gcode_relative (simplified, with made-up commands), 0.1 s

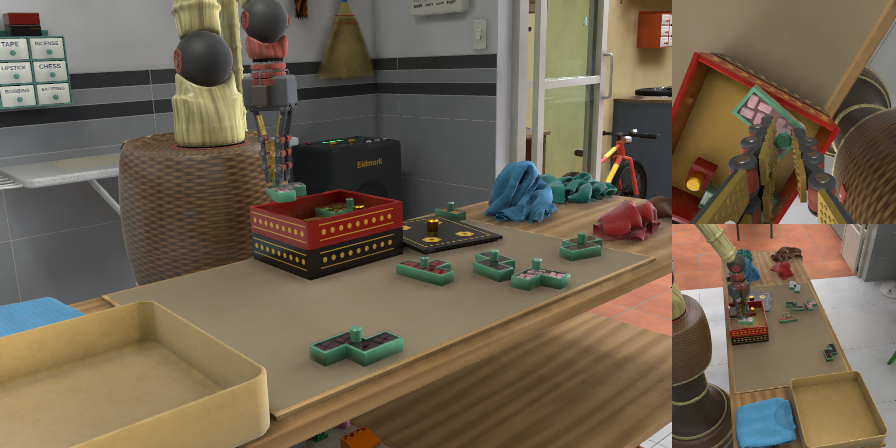R 327 -180 190, 0 0 -100, -99 -13 0, 13. Base. Camera 1042 -1245 398, -47 85 -24, 88 47 -4

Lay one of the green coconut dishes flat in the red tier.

G91 G1 X-9.4 Y6.1 Z-5.7 A0.0 B0.0 C3.7 S0.5
